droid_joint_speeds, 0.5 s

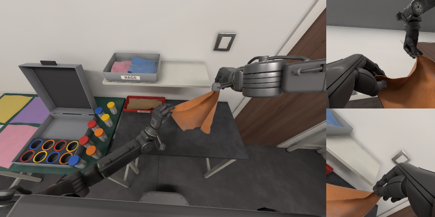R joints 143 49 -138 136 51 -59 98, 485 -178 409, 27 0 -96, 96 -1 27, 0, tips 11 38 105, 19 42 106, 1 41 107, -10 38 102, -23 40 92. L joints 12 25 -52 99 37 44 -6, 465 -17 294, 70 -71 7, -6 -15 -99, 0, tips 14 -37 102, 19 -46 105, 4 -44 104, -11 -41 102, -23 -42 91. Torso joints 844. Base. Camera 129 4 709, 63 4 -78, 6 -100 0

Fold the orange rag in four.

[-0.34, 0.52, 0.12, 0.09, -0.35, 0.22, -0.51, 1.00, 0.000, 0.000, 0.000, 0.000, 0.000, 0.000, 0.000, 0.000, 0.000, 0.000, 0.000, 0.000, 0.000, 0.000, 0.000, 0.17, 0.08, -0.08, -0.08, -0.04, -0.05, 0.16, 1.00, 0.000, 0.000, 0.000, 0.000, 0.000, 0.000, 0.002, 0.003, -0.001, 0.000, 0.000, 0.000, 0.000, 0.000, 0.000, -0.001, 0.000, 0.000, 0.000]
